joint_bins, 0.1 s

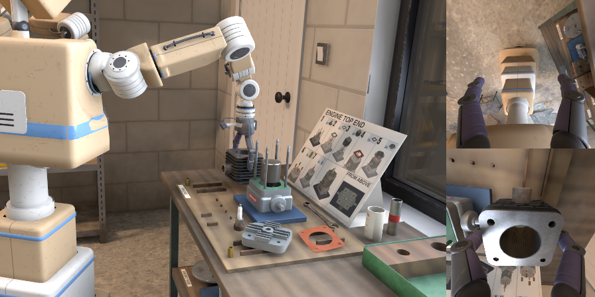R joints -40 120 15 92 -59 21 80, 341 -548 113, 0 0 -100, 84 54 0, 99, tips 0 -58 146, 0 57 147. L joints 117 -14 -91 91 -82 25 -73, 283 -30 212, 0 0 -100, 0 -100 0, 126, tips 0 75 146, 0 -74 147. Torso joints 493. Base. Camera -1009 -732 529, 95 18 -27, 19 -98 4

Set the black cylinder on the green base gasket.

138 129 126 129 121 132 126 170 128 128 128 128 128 128 128 128 128 128 128 128 128 255 128 128 128 128 128 128 128 128 128 128
